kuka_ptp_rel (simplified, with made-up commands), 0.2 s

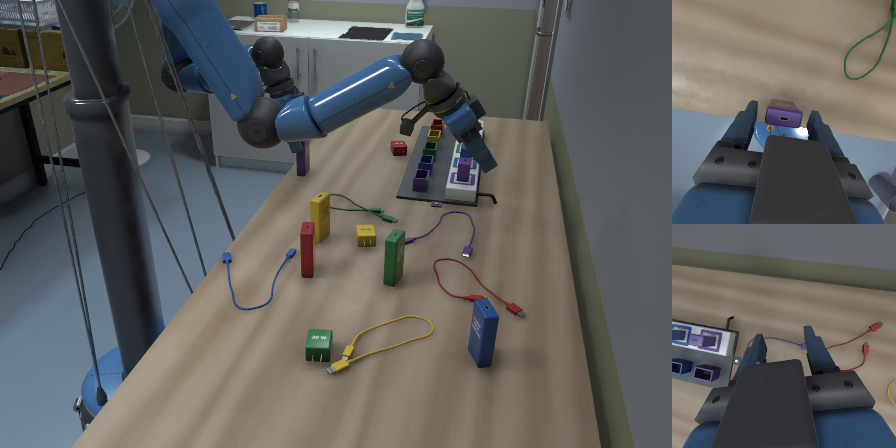R joints 15 23 98 9 -86 -13, 659 -340 1035, 57 0 -82, 0 -100 0, 55. L joints -40 -17 131 -6 -95 19, 332 39 935, 32 -12 -94, -33 -94 1, 72. Torso joints 745. Base. Camera 276 -1391 1478, 9 88 -48, 100 -10 0

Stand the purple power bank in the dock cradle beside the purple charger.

L: PTP_REL {A1 0.04, A2 -0.13, A3 -0.26, A4 0.02, A5 0.40, A6 0.01}
